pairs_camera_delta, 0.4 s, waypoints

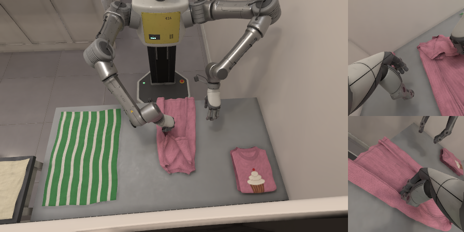R -61 58 1084, -29 41 87, 96 7 28, 0, tips 18 48 132, 25 56 136, 8 54 134, -11 51 131. L 183 -23 1045, -9 52 85, -17 -85 50, 59, tips 12 -13 134, 24 -89 135, 6 -89 135, -11 -89 131. Base. Camera 1844, 3 -45 -89

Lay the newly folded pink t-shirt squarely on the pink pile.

R: position x=+4 y=-1 z=-1 rotation rx=-0.1 ry=-0.3 rz=+0.1 thumb thumb_x=+3 thumb_y=+28 thumb_z=-14 index index_x=-5 index_y=-20 index_z=-10 middle middle_x=-2 middle_y=-10 middle_z=-5 ring ring_x=+0 ring_y=+0 ring_z=+0 | L: position x=+0 y=+0 z=+0 grip=+1 thumb thumb_x=+0 thumb_y=+1 thumb_z=+0 index index_x=+0 index_y=+0 index_z=+0 middle middle_x=+0 middle_y=+0 middle_z=+0 ring ring_x=+0 ring_y=+0 ring_z=+0 | base forward=+0 left=+0 turn_left=+0.0
